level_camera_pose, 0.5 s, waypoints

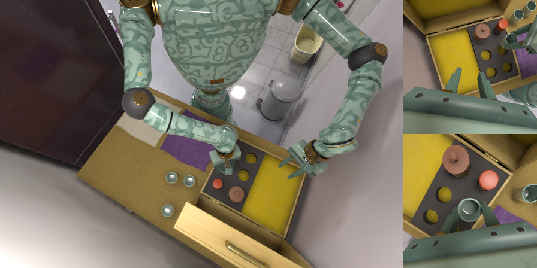R 81 789 170, 8 96 -27, -95 0 -31, 48. L 290 680 136, -34 91 -22, -54 1 84, 38. Base. Camera 880, -2 93 38, 100 2 0
R520697293508596473405500469048 L573670284466591478446501584038 B500500500

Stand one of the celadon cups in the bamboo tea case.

R542700287509596473405500468040
